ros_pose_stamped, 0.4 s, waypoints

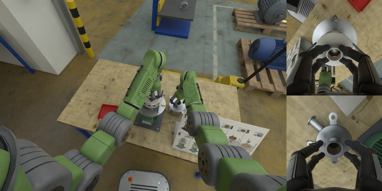R 616 -191 848, 0 0 -100, -56 83 0, 53, tips 18 -35 147, 18 35 147, -18 35 147, -18 -35 146. L 536 0 1027, 0 -1 -100, 82 57 0, 19, tips 19 17 145, 18 -17 145, -18 -20 145, -18 21 146. Base. Head 6 56. Camera 106 6 1658, 56 5 -83, 10 -100 0
right_pose: {position: {x: 0.6157, y: -0.1907, z: 0.8476}, orientation: {x: 0.295, y: -0.955, z: -0.002, w: 0.001}}
right_gripper: {position: 0.0533}
right_thumb: {thumb_x: 0.0183, thumb_y: -0.0347, thumb_z: 0.1466}
right_index: {index_x: 0.0184, index_y: 0.0345, index_z: 0.1466}
right_middle: {middle_x: -0.0184, middle_y: 0.0347, middle_z: 0.1466}
right_ring: {ring_x: -0.0184, ring_y: -0.0346, ring_z: 0.1463}
left_pose: {position: {x: 0.5364, y: 0.0002, z: 1.0271}, orientation: {x: 0.466, y: 0.885, z: -0.003, w: 0.001}}
left_gripper: {position: 0.0187}
left_thumb: {thumb_x: 0.0191, thumb_y: 0.0173, thumb_z: 0.1449}
left_index: {index_x: 0.0184, index_y: -0.0174, index_z: 0.1452}
left_middle: {middle_x: -0.0184, middle_y: -0.0199, middle_z: 0.1454}
left_ring: {ring_x: -0.0184, ring_y: 0.0207, ring_z: 0.1455}
base: {forward: 0.0000, left: 0.0000, turn_left: 0.000}
head: {pan: 0.097, tilt: 0.975}

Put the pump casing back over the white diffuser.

right_pose: {position: {x: 0.6153, y: -0.1912, z: 0.8379}, orientation: {x: 0.295, y: -0.955, z: -0.002, w: 0.001}}
right_gripper: {position: 0.0534}
right_thumb: {thumb_x: 0.0183, thumb_y: -0.0354, thumb_z: 0.1466}
right_index: {index_x: 0.0184, index_y: 0.0348, index_z: 0.1466}
right_middle: {middle_x: -0.0184, middle_y: 0.0347, middle_z: 0.1465}
right_ring: {ring_x: -0.0184, ring_y: -0.0349, ring_z: 0.1463}
left_pose: {position: {x: 0.5364, y: 0.0006, z: 1.0168}, orientation: {x: 0.465, y: 0.885, z: -0.003, w: 0.001}}
left_gripper: {position: 0.0040}
left_thumb: {thumb_x: 0.0177, thumb_y: 0.0012, thumb_z: 0.1378}
left_index: {index_x: 0.0204, index_y: 0.0077, index_z: 0.1342}
left_middle: {middle_x: -0.0164, middle_y: 0.0092, middle_z: 0.1314}
left_ring: {ring_x: -0.0164, ring_y: -0.0102, ring_z: 0.1305}
base: {forward: -0.0001, left: 0.0000, turn_left: 0.000}
